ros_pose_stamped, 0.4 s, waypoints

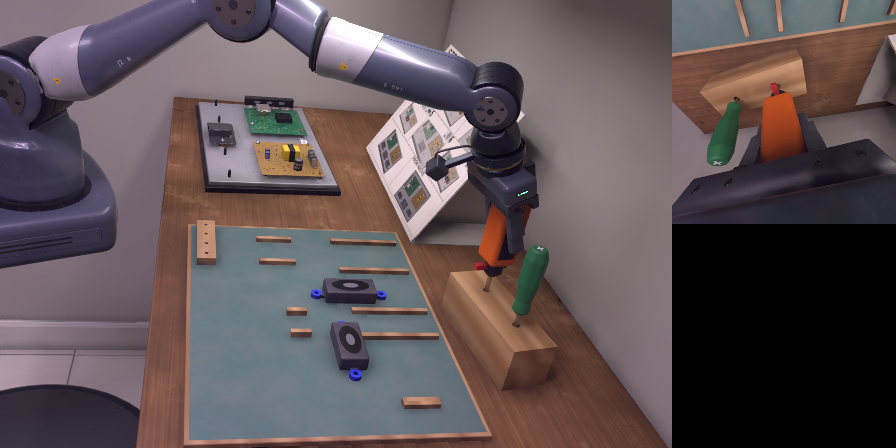R 610 -469 168, 36 -7 -93, 21 98 1, 42. Base. Camera -112 -1053 635, 51 71 -48, 85 -51 14
pose: {position: {x: 0.6096, y: -0.4694, z: 0.1684}, orientation: {x: 0.102, y: 0.977, z: -0.017, w: 0.188}}
gripper: {position: 0.0418}
base: {forward: 0.0000, left: 0.0000, turn_left: 0.000}

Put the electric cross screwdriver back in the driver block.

pose: {position: {x: 0.6094, y: -0.4690, z: 0.1631}, orientation: {x: 0.095, y: 0.977, z: -0.016, w: 0.188}}
gripper: {position: 0.0319}
base: {forward: -0.0004, left: 0.0000, turn_left: 0.000}
